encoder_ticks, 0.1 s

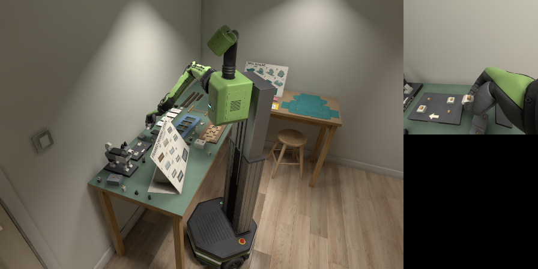R joints -45 80 104 -22 142, 403 -460 129, 39 42 -82, 62 -78 -11, 7, tips 15 31 124, 16 61 125, 6 45 63, -10 43 56. Torso joints 807. Base. Camera 569 1022 1072, -29 -77 -57, -94 34 2
1532,2960,3229,1800,3664,7,15,31,124,16,61,125,6,45,63,-10,43,56,807,0,0,2048

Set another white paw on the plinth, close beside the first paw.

1533,2959,3228,1800,3663,0,16,42,121,17,51,122,6,45,62,-10,43,56,807,-2,0,2093
